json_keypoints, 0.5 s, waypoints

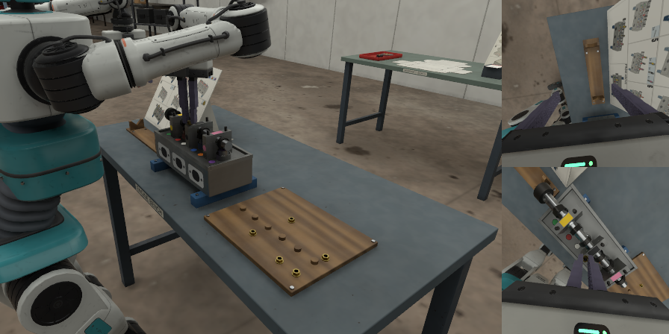R 407 -55 180, 0 0 -100, 53 -85 0, 12. L 443 324 215, 0 0 -100, 99 -15 0, 128. Base. Camera -178 -865 504, 65 63 -43, 70 -71 1
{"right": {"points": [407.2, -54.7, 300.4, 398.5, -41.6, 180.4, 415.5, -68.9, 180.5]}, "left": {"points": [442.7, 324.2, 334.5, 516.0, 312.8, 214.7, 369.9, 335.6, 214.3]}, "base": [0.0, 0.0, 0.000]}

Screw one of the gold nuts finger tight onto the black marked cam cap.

{"right": {"points": [407.3, -54.3, 299.4, 412.6, -46.9, 179.4, 401.5, -63.6, 179.5]}, "left": {"points": [442.7, 324.5, 334.5, 515.9, 313.1, 214.6, 369.8, 335.9, 214.4]}}
